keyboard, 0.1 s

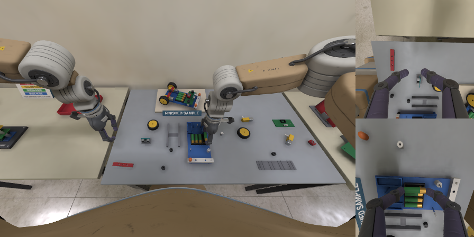R 136 519 268, 1 100 0, 0 0 -100, 43, tips 0 -29 146, 0 30 146. L -268 448 245, 0 100 1, -7 -1 100, 26, tips 0 22 146, 0 -21 147. Base. Head 0 54. Camera 1383, 0 81 58, 100 0 0

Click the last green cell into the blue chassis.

R> a2 f4 s1 x15 L> x1
